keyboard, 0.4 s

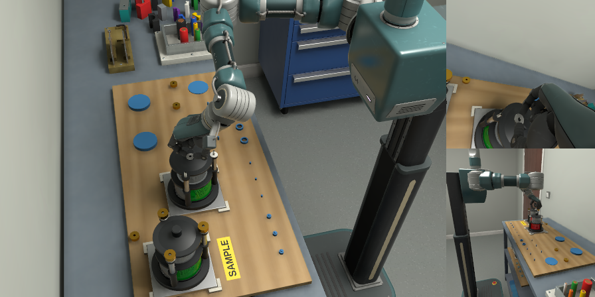R -81 884 801, 1 100 2, -94 0 33, 6, tips 17 32 107, 18 61 108, 7 44 68, -10 42 60, -21 41 54. Base. Camera 1088, 0 73 68, 100 0 0

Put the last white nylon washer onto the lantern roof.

> a10 f22 s17 q1 x6 thumb 1 1 -1 middle 0 0 -2 ring -1 0 -2 little 0 0 -1
